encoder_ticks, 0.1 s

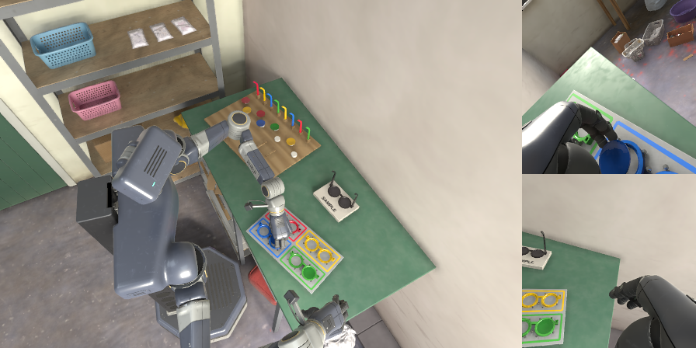R joints 89 86 -51 90 106 -89 10, 421 -396 308, 1 39 -92, 100 6 3, 96, tips 15 -12 123, 21 106 124, 4 106 125, -13 107 122, -28 104 102. L joints 21 82 -100 93 93 -45 -20, 405 -70 44, 0 0 -100, -4 100 0, 42, tips 15 -18 125, 24 -75 126, 6 -75 125, -10 -40 63, -21 -40 57. Torso joints 576. Base. Camera 214 -544 1274, 14 53 -83, 97 -26 0
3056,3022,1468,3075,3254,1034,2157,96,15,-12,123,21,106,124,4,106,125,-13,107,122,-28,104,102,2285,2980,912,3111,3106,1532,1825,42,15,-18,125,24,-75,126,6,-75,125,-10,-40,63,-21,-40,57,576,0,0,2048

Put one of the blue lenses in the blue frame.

3056,3022,1468,3075,3254,1034,2157,96,15,-12,123,21,106,124,4,106,125,-13,107,122,-28,104,102,2285,2972,906,3109,3097,1538,1825,38,15,-21,125,23,-73,126,6,-73,125,-10,-40,63,-21,-40,58,576,0,0,2048
